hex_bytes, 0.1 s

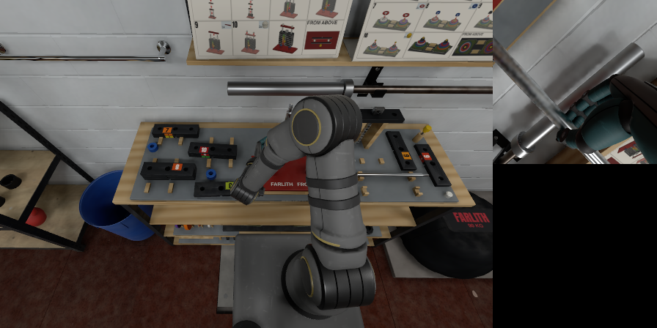R 111 572 447, 88 3 47, -47 6 88, 10, tips 12 27 105, 16 50 105, 4 50 105. Base. Head 0 57. Camera 786, 0 84 54, 100 0 0

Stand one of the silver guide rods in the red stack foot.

80F81B80F800800800FFF8028077EC800800800800800800800800800800800
